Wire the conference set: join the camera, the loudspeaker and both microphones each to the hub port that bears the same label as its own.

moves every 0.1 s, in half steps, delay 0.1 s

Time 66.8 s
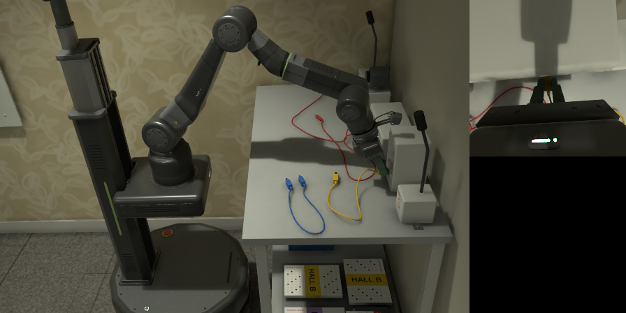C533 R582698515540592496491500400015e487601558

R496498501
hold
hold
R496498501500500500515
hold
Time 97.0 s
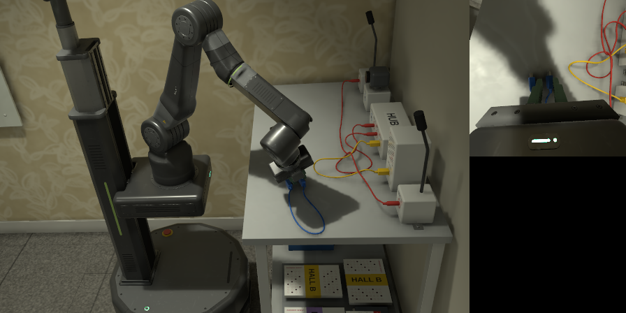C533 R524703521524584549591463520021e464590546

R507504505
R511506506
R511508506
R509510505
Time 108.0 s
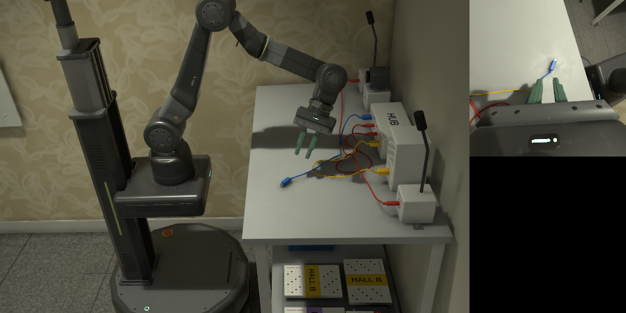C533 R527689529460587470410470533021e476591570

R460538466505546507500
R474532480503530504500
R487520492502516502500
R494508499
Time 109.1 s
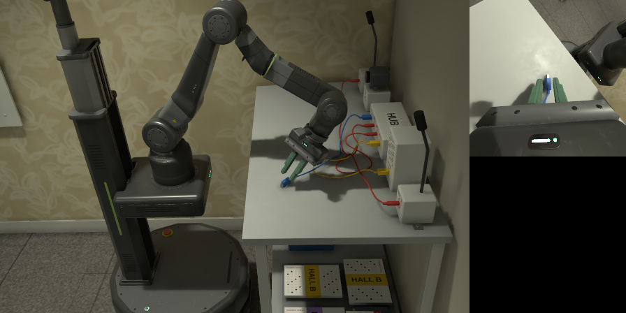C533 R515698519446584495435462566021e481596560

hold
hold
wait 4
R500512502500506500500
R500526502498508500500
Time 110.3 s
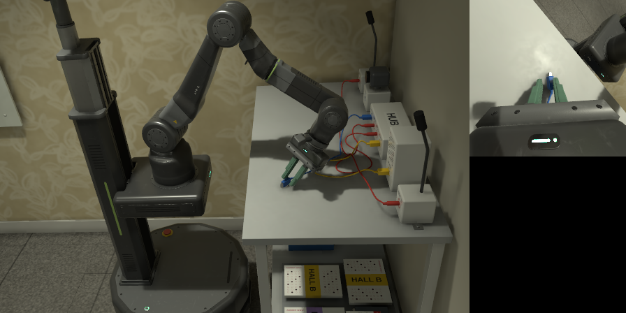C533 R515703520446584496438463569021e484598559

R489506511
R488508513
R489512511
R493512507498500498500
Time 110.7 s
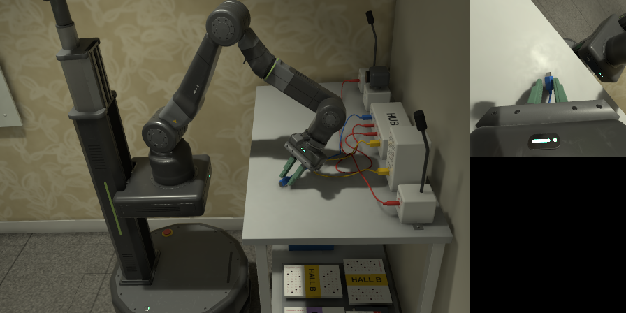C533 R514703522445584497438462569022e483597560

R495510505489500489497
R495506505479500479496
R496504503475500477500
R496502503475500477500
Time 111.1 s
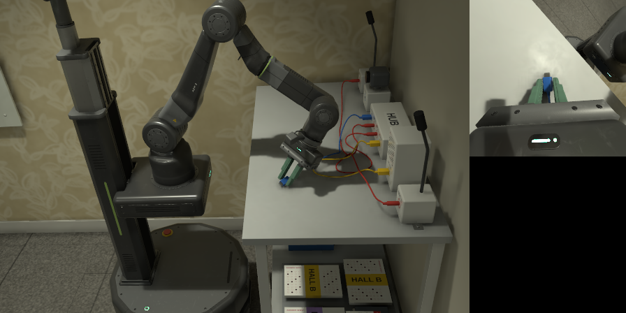C533 R513705523452587490435473571021e479594563

R498500502475500478509
R498500502478500481497
R498500502487500488500
R498500500495500495500
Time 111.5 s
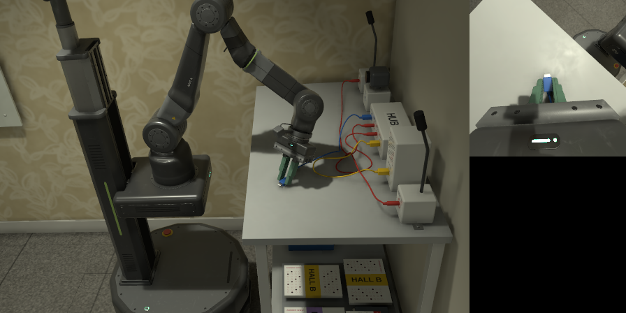C533 R513706523465590475433495574018e472589568

R500502500
hold
hold
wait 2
R500494502500498500491
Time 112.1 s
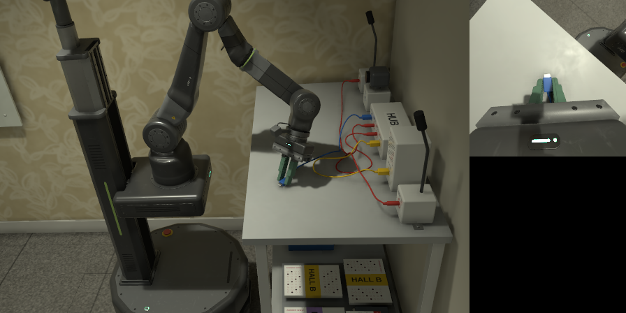C533 R513706523469590471433500574018e471589568

R501482504500496500491
R506462513500488500492
R513448522500478500500
R523444537500466500500
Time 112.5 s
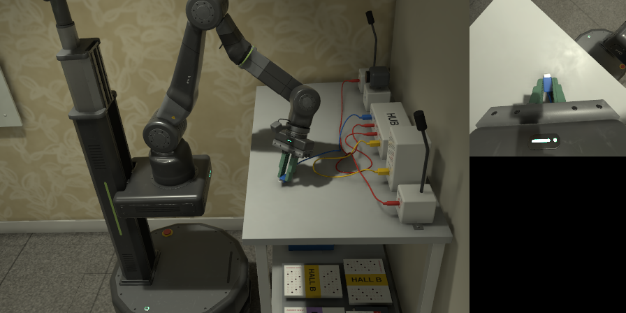C533 R514702524470590470430500571017e469587570

R533448553500458500500
R542464566500452500500
R547480573500450500500
R550492579500450500500
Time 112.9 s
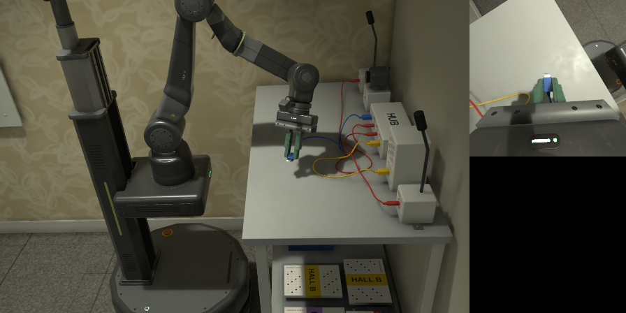C533 R520692533479590463414501551017e461584576

R552498581502450500500
R554500582502450500500
R554500584500450498500
R551500585500450498500
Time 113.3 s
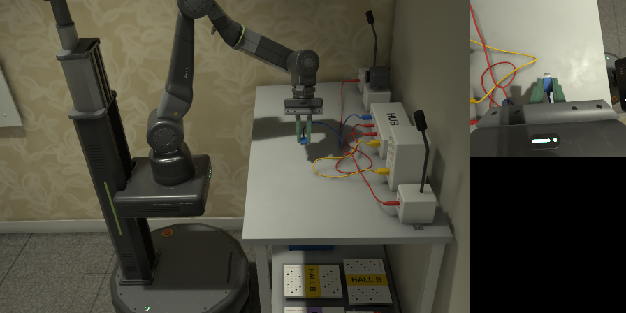C533 R532691553496590457400500509017e461584583

R552500583502450500500
R554500584502450500500
R553498586500450498500
R551498585500450498500
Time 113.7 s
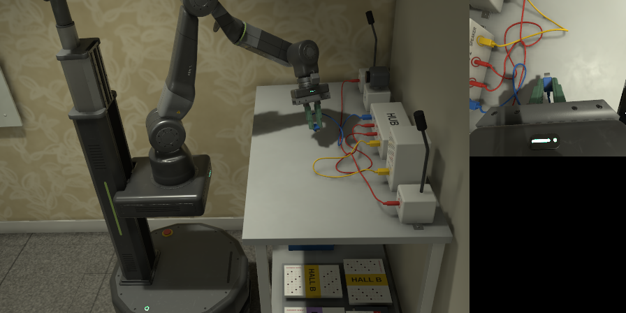C533 R544691572512590459404500471017e462585590

R551498585500450500500
R551500585502450500500
R553498586502450500500
R551498585500450498500
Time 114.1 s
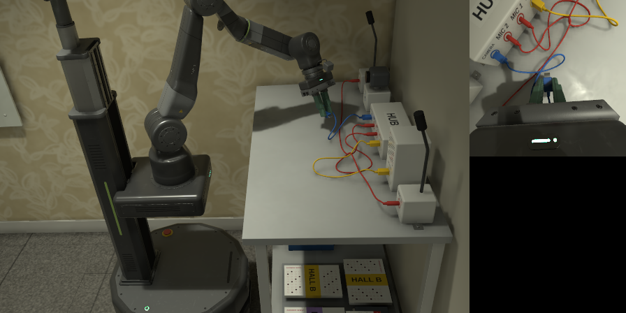C533 R556691591527590467422500437017e465587596

R549498587500450498500
R549500587500450500500
R549502585502450500500
R548508583502452498500
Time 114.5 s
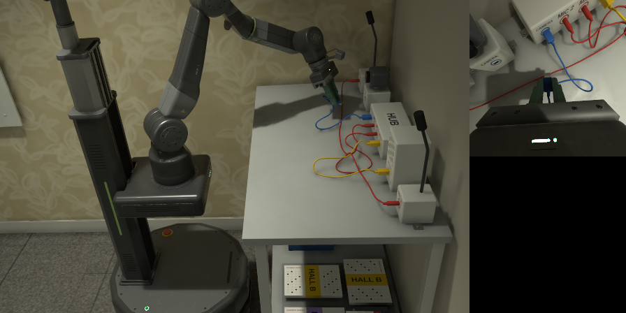C533 R568691611537590479451499413017e470591602

R547512575500456498500
R541520556500462500500
R532524534502472500500
R522518515502484498500
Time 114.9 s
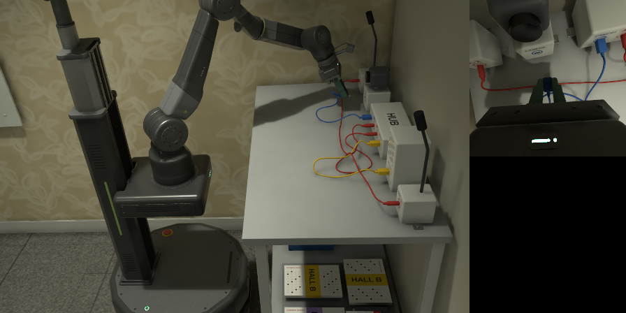C533 R578694627542591492483499401017e477596608

R512510504500492498500
R504504499
R500500498
hold
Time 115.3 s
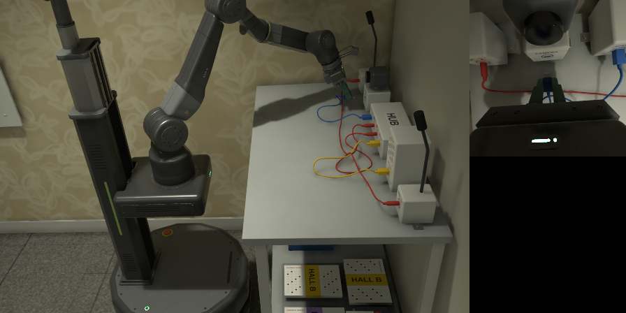C533 R581697630543590496491500400017e480598609

hold
hold
hold
R497498496
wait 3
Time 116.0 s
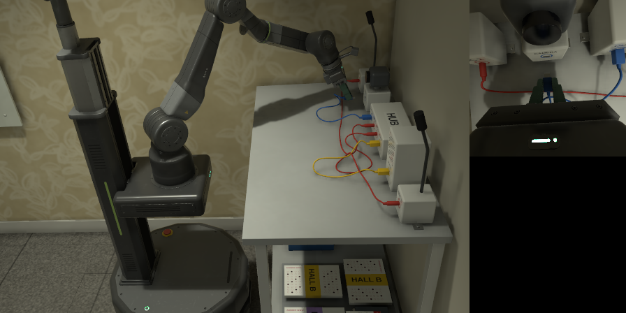C533 R581698629543590496491500400017e480598609

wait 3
R508498497
R521498495502498502500
R529500492501498504500
R531498492
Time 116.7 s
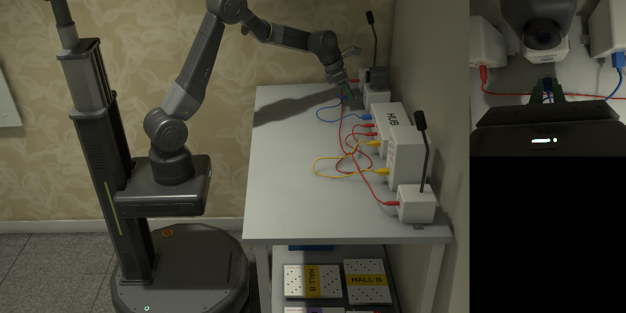C533 R584698629542591497492500400017e481599609

R527496493
R521498497
R516498498
R512496498
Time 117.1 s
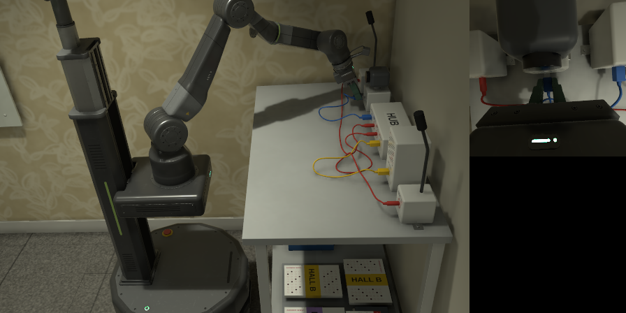C533 R590698628541591497492500400017e486603609

R508496497
hold
hold
R508496497
R513496496
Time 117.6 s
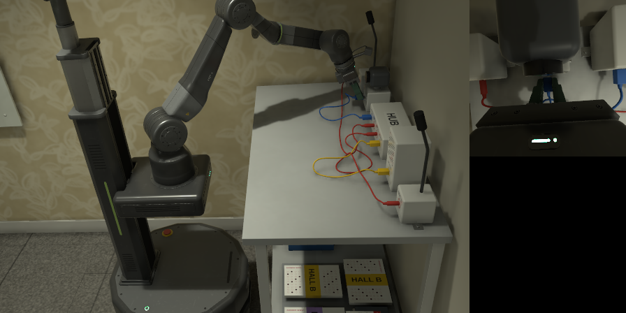C533 R591698628540592497492500400017e487604609

R517496496
R519496496
hold
hold
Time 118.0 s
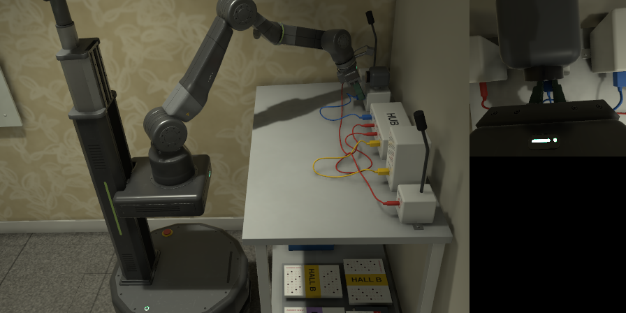C533 R592698628539592497492500400017e488605609

R503496496
R496496497
hold
R496496497
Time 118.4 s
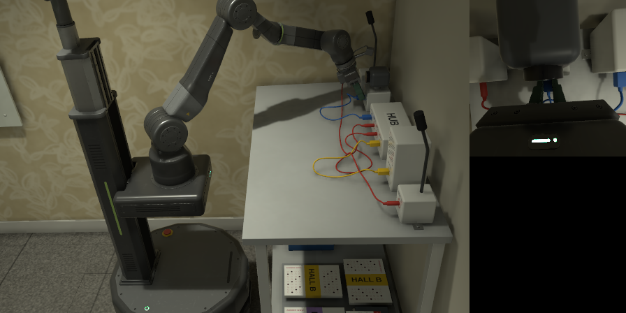C533 R592698628541591497492501400017e488604609

hold
hold
R496496497500500500513
hold
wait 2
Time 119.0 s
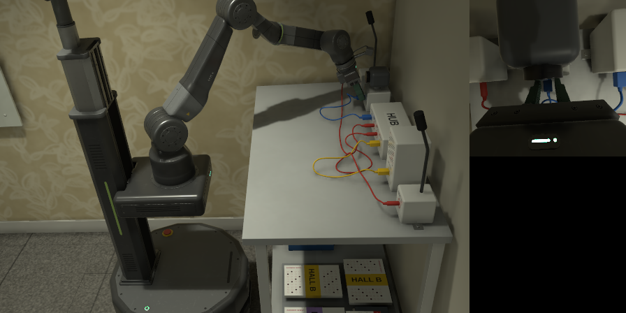C533 R592698628541591497492501400030e487604609

hold
hold
hold
R494492499
R490482499
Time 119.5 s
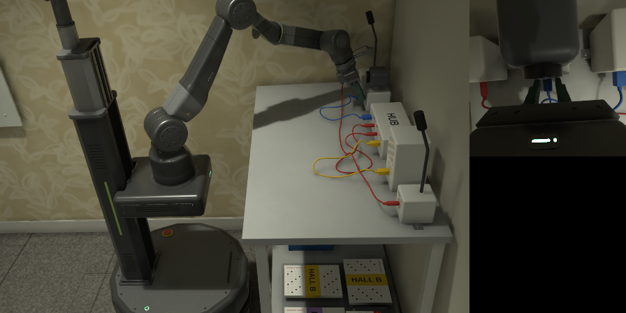C533 R592698628541591497492501400030e487604609

R478466495
R467454492500500500540
R451444488
R440442482
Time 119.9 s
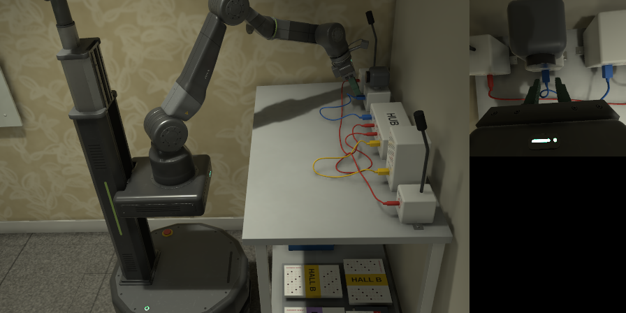C533 R586690627541591497492501400030e482599607

R432440477
R431442475498500500500
R433444475
R440450478
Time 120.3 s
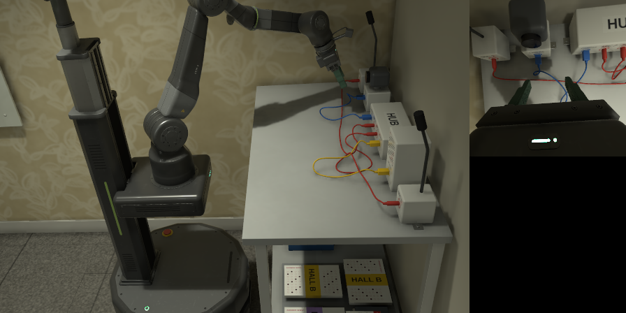C533 R572677622542591497492500400070e468589601

R456464484500502502500
R471478490
R487490494
hold
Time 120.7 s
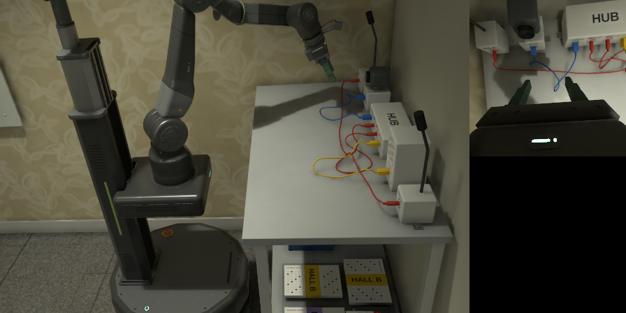C533 R564670619541591496491500400070e457584596

hold
hold
hold
hold
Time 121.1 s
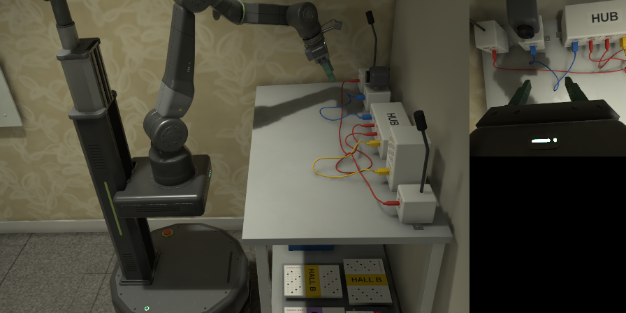C533 R564670619541591496491499400070e457584596

hold
hold
hold
hold
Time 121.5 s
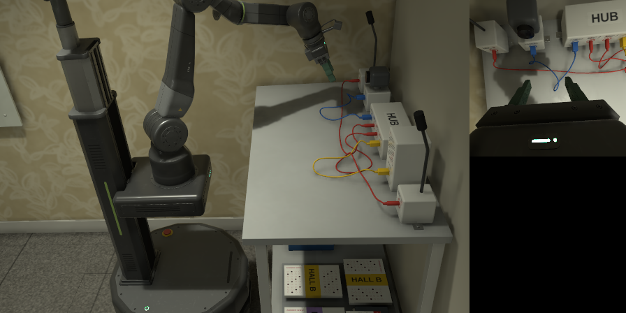C533 R564670619541591496491499400070e457584596

hold
hold
hold
hold
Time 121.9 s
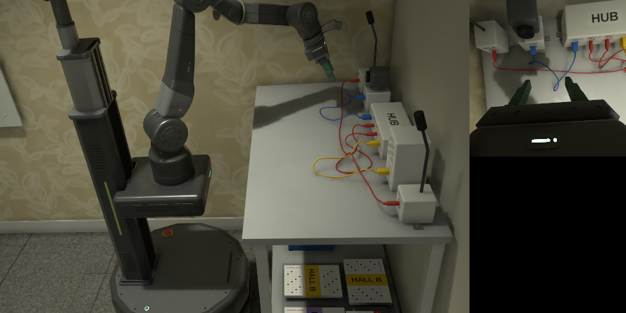C533 R564670619541591496491499400070e457584596

done
